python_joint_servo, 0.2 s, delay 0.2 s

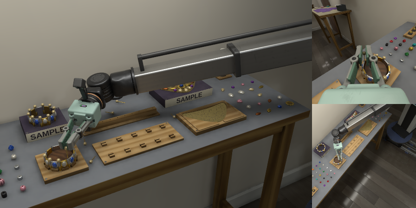R joints 10 80 268 269 85 -69 82, 1131 29 943, 50 86 -15, 87 -50 1, 8. Torso joints 662. Base. Camera 1119 754 1447, -24 -83 -50, -96 28 0
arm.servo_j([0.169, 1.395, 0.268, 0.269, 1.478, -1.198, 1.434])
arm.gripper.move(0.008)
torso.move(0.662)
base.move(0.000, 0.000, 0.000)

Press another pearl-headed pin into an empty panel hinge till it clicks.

arm.servo_j([0.168, 1.392, 0.269, 0.269, 1.480, -1.193, 1.430])
arm.gripper.move(0.000)
base.move(0.000, 0.000, 0.001)
